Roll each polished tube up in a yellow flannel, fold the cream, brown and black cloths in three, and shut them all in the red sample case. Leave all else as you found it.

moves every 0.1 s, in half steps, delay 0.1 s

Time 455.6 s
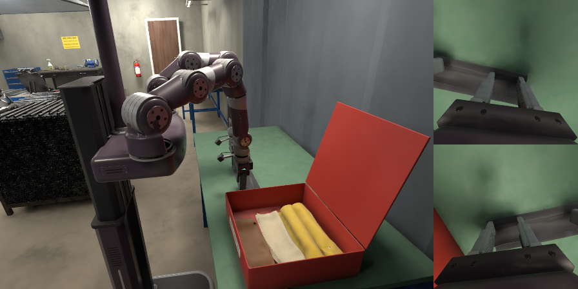C524 R517650478499600508488492599049e502526459 L514649521501600491488509599047e504523522

Re502500499 Le482504492
Re502500499 Le479506491
Re502500499 L497498499e477506490
Re502500499 Le474508489
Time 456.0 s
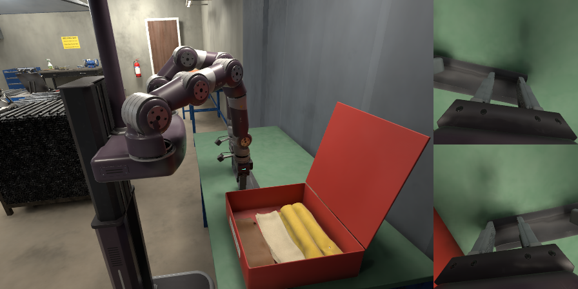C524 R517650478499600508488492599049e502526460 L514649521501600491488509599047e500524521

R507500501496500501500e502504499 L505500502507500501500e490506487
R527500504489500500500e502508499 L518504508516500502500e520506481
R545504504484500498500 L533508508518500501500e534510482
R546510501 L536512505e530516490
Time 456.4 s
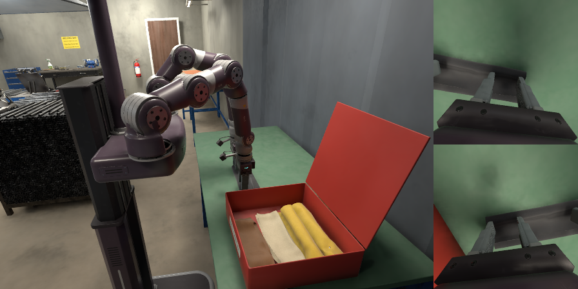C524 R521650479499600503488497599049e503527460 L516650522500600498488502599047e499525518

R535512501 L531512503504498499500
R526510500 L524510501
R522508500 L522508500
R520510503 L522510500
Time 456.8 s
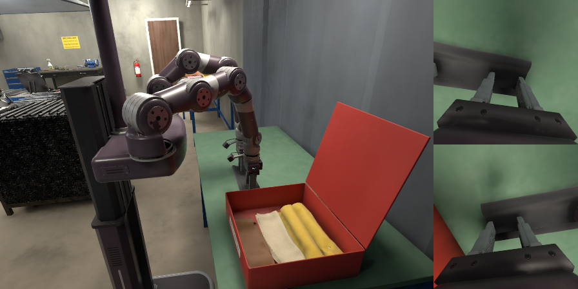C524 R529652479500600500488500599049e505532459 L523652523500600500488500599047e503528516

R520512503 L522510502
R522512502 L522512500
R519508499 L517508500
R508504499 L508502499
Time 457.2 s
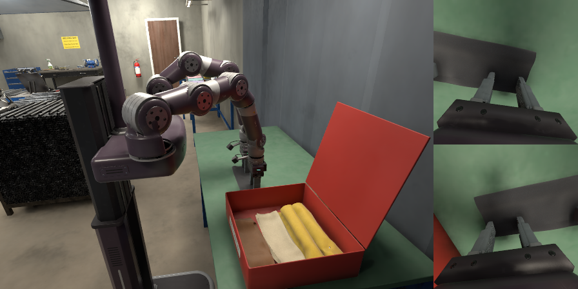C524 R533655480500600500488500599049e506537458 L528655523500600500488500599047e505532516

R499500498
hold
hold
L499500498
R499498498500500500507 L499498498500500500509
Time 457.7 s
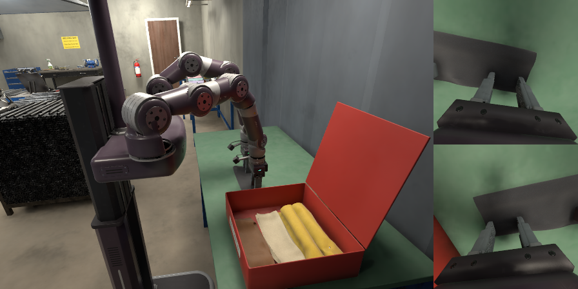C524 R534655480500600500488500599049e507538457 L529655523500600501488499599047e505533516

R502488499 L502488499
R501474497 L503474501
R492464486 L490464506
R478464472 L471464514
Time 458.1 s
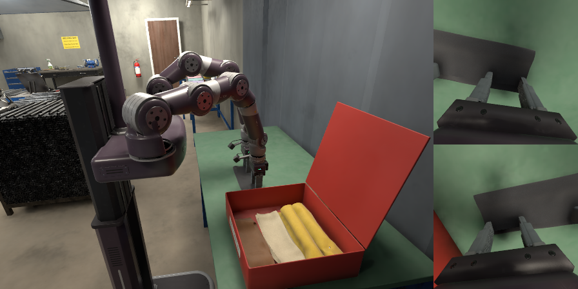C524 R534653480500600499488501599056e507536457 L529653524500600500488500599056e505531516

R466478464 L459478521
R463492465 L457494522
R473500476 L471502514
L489500504
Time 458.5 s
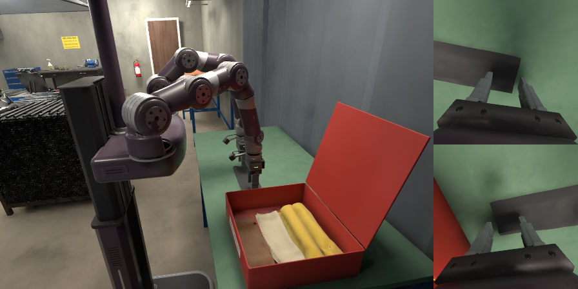C524 R529649474500600500488500599056e506528456 L522649528500600500488500599056e501525520

hold
hold
R504516499503500501500 L506512498497500499500
R506530500504500500500 L513526499496500500500
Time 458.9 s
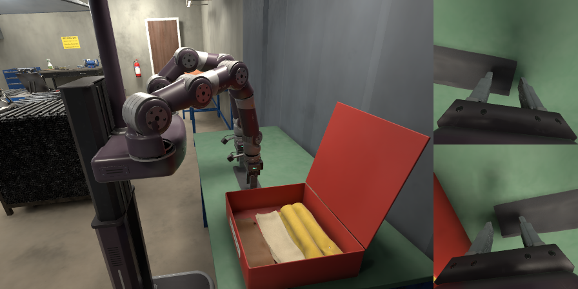C524 R528649473500600500488500599056e506527456 L521649528500600500488500599056e501525521

R504528500504500500500 L511526500
R502516499 L504516499
R499510498 L497510497
R497508497 L497508497
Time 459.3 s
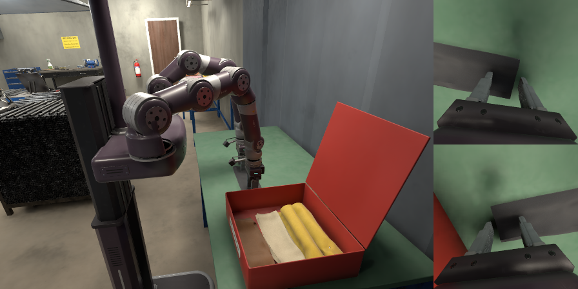C524 R529654474499600502488498599056e508532455 L523654529500600498488502599056e502530522

R497508499 L497508499
R499508498 L499508498
R499506498 L499506498
hold
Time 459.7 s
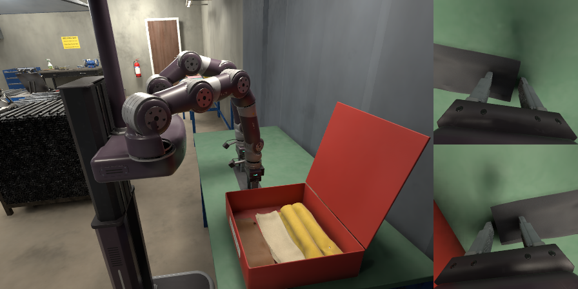C524 R529656473500600502488498599056e508534455 L523656529500600498488502599056e503532522

L497504499500500500500
hold
hold
R497504503498500501495 L499504492502500499495
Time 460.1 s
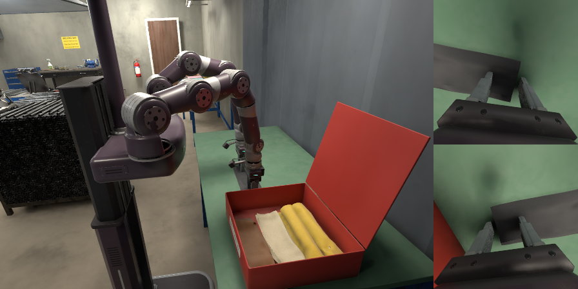C524 R529656473500600503488497599056e508534455 L523656529500600498488502599056e502533522

R497504508 L499504487
R498504505497500499495 L498504490501500502495
R498504501 L498504494501500502500
R497504499500500500497 L497504499503500501497
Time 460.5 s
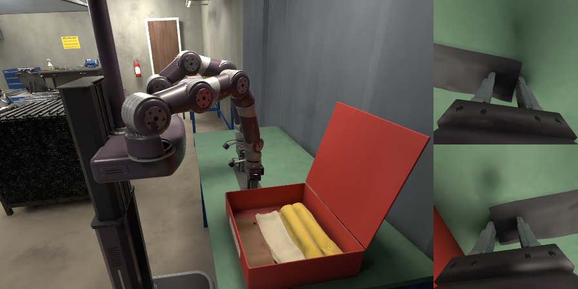C524 R529656475500600503488497599047e508535456 L523656527501600498488502599046e503532521

hold
hold
L497504499500500500500
hold
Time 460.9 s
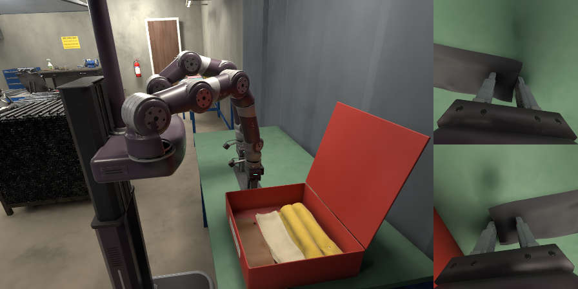C524 R529656475500600503488497599044e508535456 L523656527500600498488502599043e503532521

hold
hold
R496504501498500501495 L497504493503500501495
R497504508 L497504488
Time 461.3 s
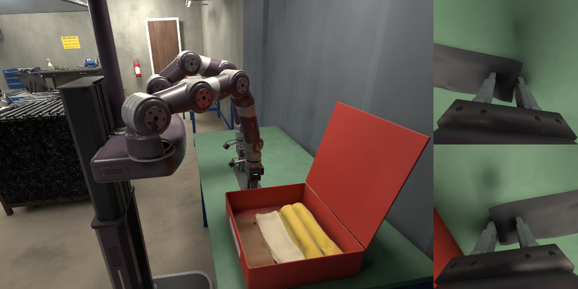C524 R529656475500600503488497599044e508535456 L523656527500600497488503599043e503532521

L498504490502500499495
R497506499497500499495 L496504495500500500500
L495504498500500500497
R497506497498500501497
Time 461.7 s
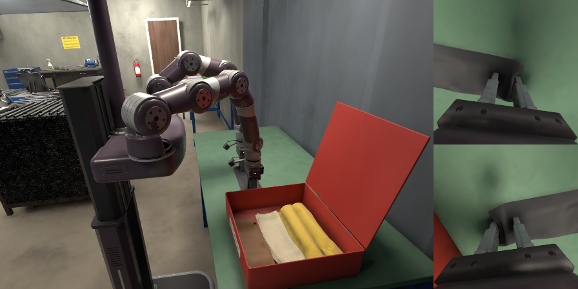C524 R529656477500600503488497599034e507535457 L523656526501600498488502599033e503532520

hold
L497504499501500502500
hold
hold
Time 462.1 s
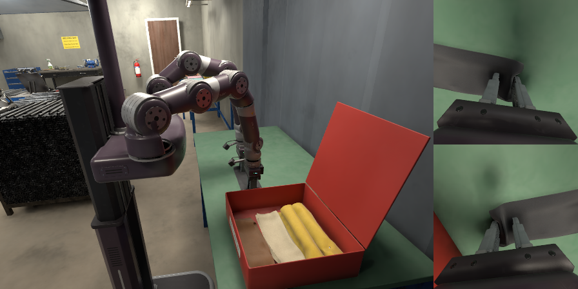C524 R529656477500600503488497599031e507535457 L523656526501600498488502599030e503532520

R494506502500500500495 L496504491503500501495
R495506509 L499504486
R495506504498500501495 L497504488500500500495
R496506501 L498504494500500500495
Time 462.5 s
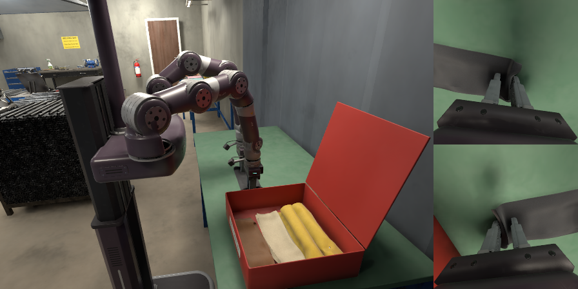C524 R528656478500600503488497599026e507535457 L524656524500600498488502599025e504532519

R497506497498500501497 L497506497
R497506497 L497506497501500502497
hold
hold
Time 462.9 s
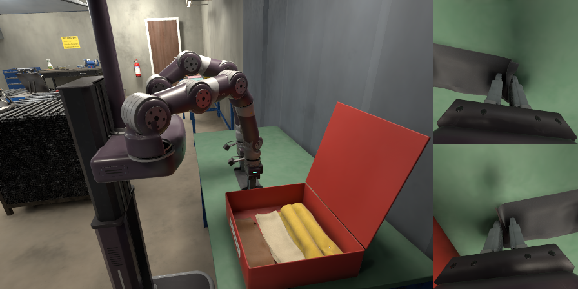C524 R528656478500600503488497599020e506535458 L524656524500600498488502599019e504532518

R496506500500500500491 L496504495500500500491
R497506503 L497504493
R496506501498500501494 L497506493500500500495
hold
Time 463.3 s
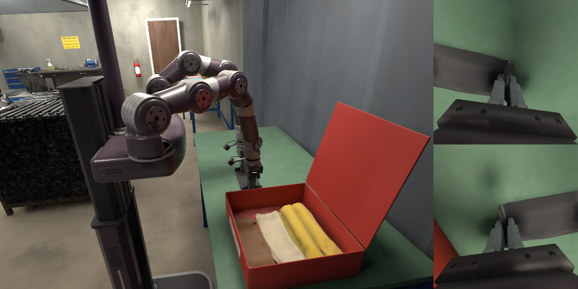C524 R528656479500600503488497599014e506535458 L524656523501600498488502599012e504532518

L495506498501500502497
hold
R497506499500500500495 L497506497500500500497
L497506497500500500500
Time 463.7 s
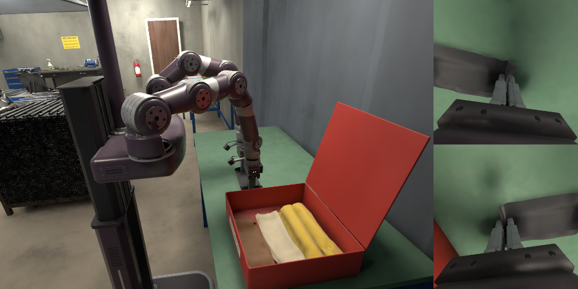C524 R528656479500600502488498599011e506536458 L524656523500600498488502599008e504532518

L495506498500500500497
hold
R497506497
L495504498501500502500
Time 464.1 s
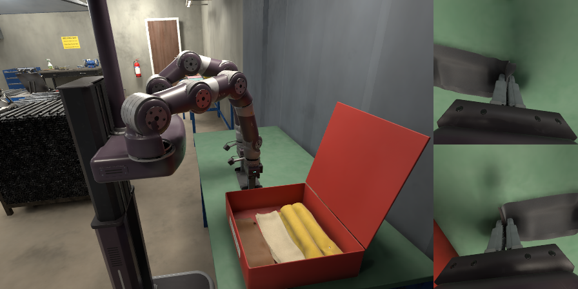C524 R528656479500600503488497599010e506536458 L524656523501600498488502599007e504532518

R497500497498500501500 L497498497
R497494497496500500500 L497492497503500501500
R497488499 L497486499504500500500
R497482499497498499500 L497482499
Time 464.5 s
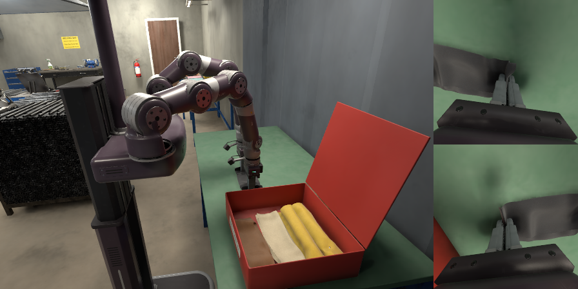C524 R528655479500600501488499599008e506535458 L524655523500600499488501599007e504531517

R497474499 L499474496
R498466501 L498466494
R498462501 L499462496
R497464499 L499466496
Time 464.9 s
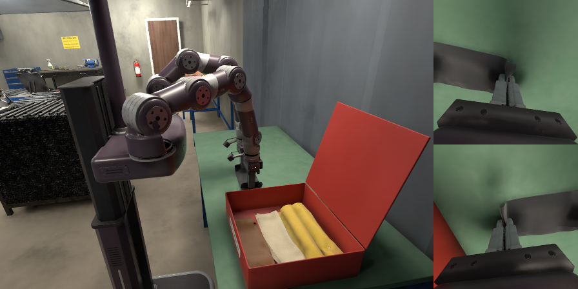C524 R528650479500600500487500599008e505531459 L523650523500600500488500599007e503526516

R497478499 L499480496
L499492496
hold
R499498498
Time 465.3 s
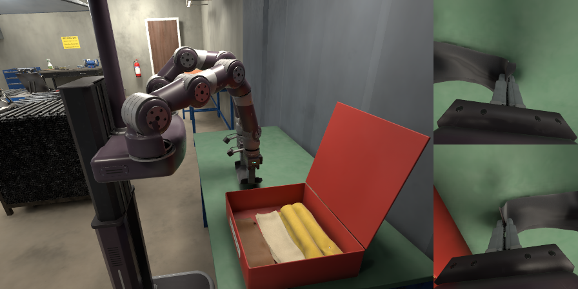C524 R528646480500600500487500599008e504526458 L523646522500600500488500599007e502522516

R499494498 L497494499
R497476497 L497476499
R497456497 L497456499
R499446496 L500446500
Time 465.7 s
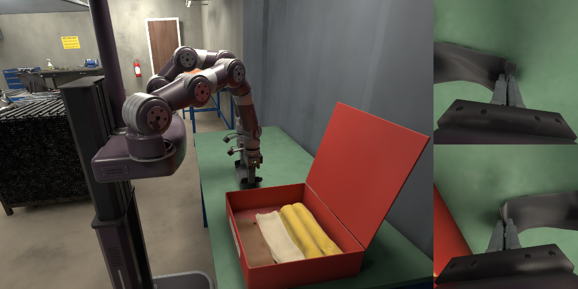C524 R528644480500600500487500599008e504525458 L523644522500600500488500599007e502521516

R500444496 L499444498
R502440488 L500438489
R501432482 L503432481
R503428475 L504428477503500501500
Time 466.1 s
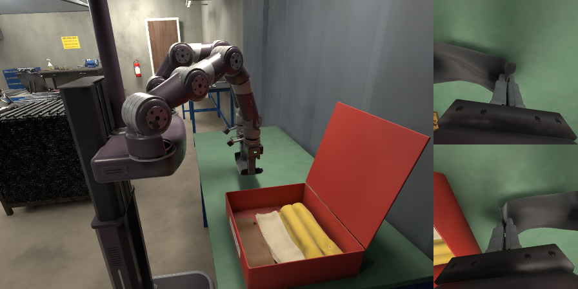C524 R528632479500600500487500599008e502515455 L523632522500600500488500599007e498510515

R503430471 L504430473
R506438457 L506438457
R510446440 L510446440
R512450428 L512450428
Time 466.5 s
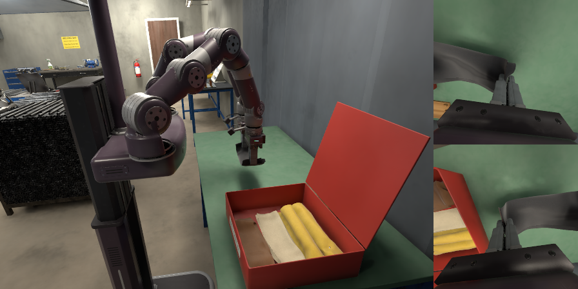C524 R529618473501600500488500599008e500502449 L525618516500600501488499599007e493499509

R513456430 L511456431
R508472456 L507472454
R501490482 L501488482
hold
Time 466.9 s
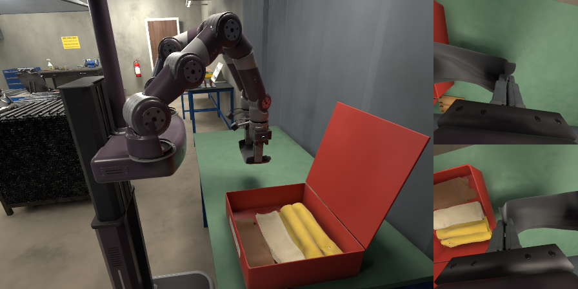C524 R532609460500600501488499599008e499494439 L527609503500600501488499599007e490494501

hold
R498498501
hold
hold
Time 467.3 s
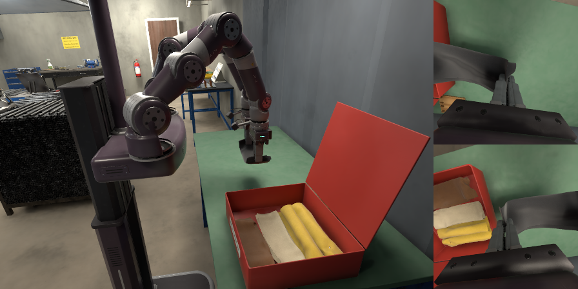C524 R532609460500600500487500599008e499494439 L527609503500600501488499599007e490494501

R504498457 L504498457
R510498416 L510498416
R513500393 L513498393
R515498393 L513498392
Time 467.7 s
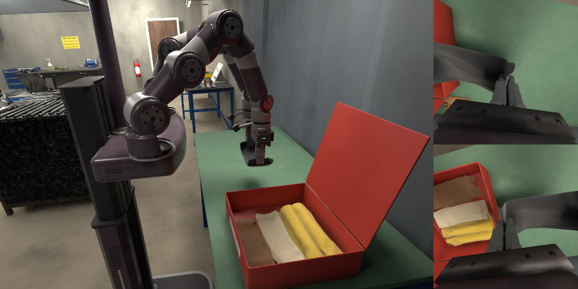C524 R533609452500600500488500599008e501493435 L528609495500600501488499599007e490494496

R514498395 L514498395
R513498398 L513498398
R511498399 L511500399
R513498398 L511500399
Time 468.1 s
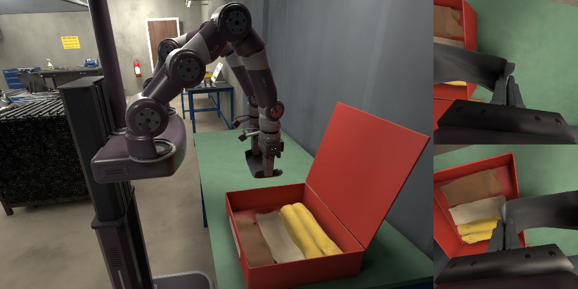C524 R536609430500600501487499599008e504491421 L532609473500600501488499599007e491497483

R515500397 L512500396
R515500397 L512498396
R513498398 L513498398
R512500400 L512500400
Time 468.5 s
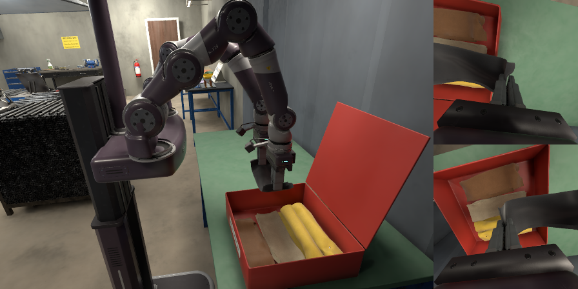C524 R539609409500600501488499599008e507491407 L535609452499600501488499599007e492502471

R511510414 L511510414
R508520428 L508522428
R506526435 L507528437
R506530439 L505532442499500498500
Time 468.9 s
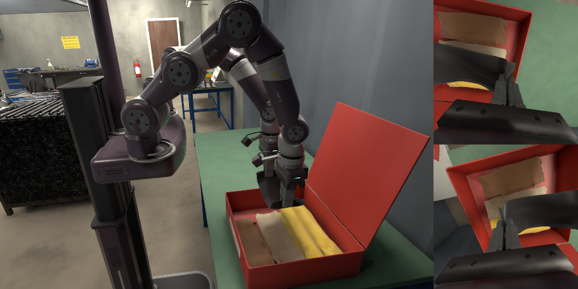C524 R542612390500600500488500599008e508494396 L537612433499600501488499599007e493510461

R503544458 L501544459
R500556478 L500556478
R499562492 L499564492
R500558496 L500560496
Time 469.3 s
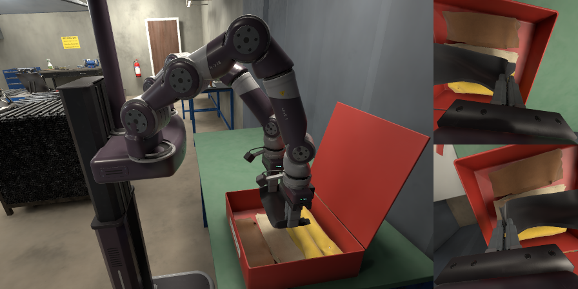C524 R543621380500600500487500599008e513501389 L538621424499600501488499599007e494520455

R499536496 L499538498
R497512499
hold
hold
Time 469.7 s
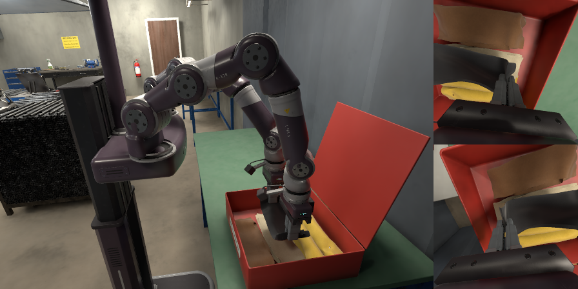C524 R543630379500600500487500599008e516508387 L539629423500600501488499599007e496527453

hold
hold
R499498503 L500500504
R498498505 L499500507
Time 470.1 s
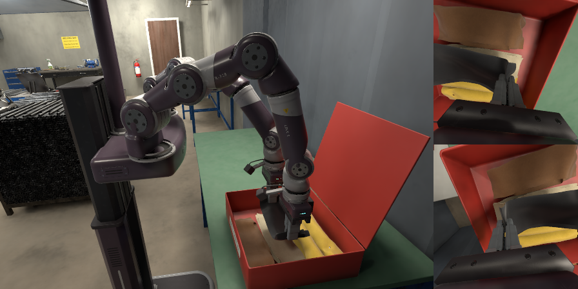C524 R543629380500600500487500599008e516508387 L539629423500600501488499599007e496527453

R498496505
hold
hold
hold
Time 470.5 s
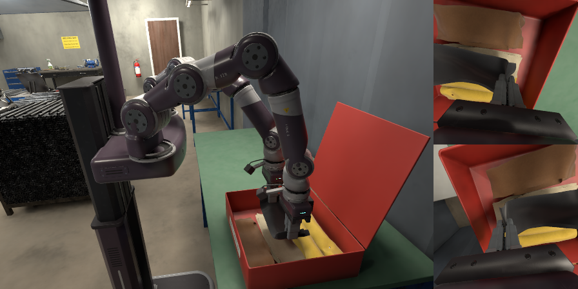C524 R543629380500600500487500599008e516508388 L539630423500600501488499599007e496527454

R501522502 L497522503
R501546504 L498546505
R502560506 L497558508
R504556505 L499554507
